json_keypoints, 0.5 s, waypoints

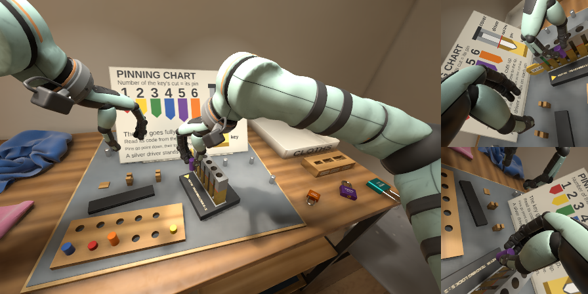R 547 -59 133, -1 0 -100, 76 64 0, 7, tips 13 28 104, 18 48 105, 4 48 106. L 575 61 178, 3 -1 -100, -70 72 -2, 36, tips 13 -15 105, 18 -64 105, 3 -64 106. Base. Head -16 17. Camera 258 -26 372, 78 -26 -57, -26 -96 9
{"right": {"points": [547.8, -59.4, 253.4, 536.6, -68.1, 133.4, 557.4, -50.5, 133.3], "thumb": [12.9, 28.2, 104.3], "index": [18.0, 48.4, 105.3], "middle": [3.6, 47.7, 105.5]}, "left": {"points": [572.0, 61.8, 297.6, 555.6, 81.1, 176.9, 594.8, 40.8, 178.3], "thumb": [13.0, -14.9, 104.5], "index": [17.6, -63.8, 105.4], "middle": [3.1, -63.7, 105.5]}, "base": [0.0, 0.0, 0.000], "head": [-0.275, 0.290]}

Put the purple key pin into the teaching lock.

{"right": {"points": [583.8, -95.9, 268.1, 576.4, -101.3, 148.0, 591.7, -88.4, 148.1], "thumb": [12.4, 34.3, 102.5], "index": [17.6, 45.7, 104.6], "middle": [3.8, 43.6, 103.7]}, "left": {"points": [572.1, 62.0, 297.4, 555.7, 81.3, 176.8, 594.9, 41.0, 178.2], "thumb": [12.7, -14.4, 104.5], "index": [17.2, -63.8, 105.4], "middle": [3.2, -63.1, 105.2]}, "base": [0.1, 0.0, 0.000]}
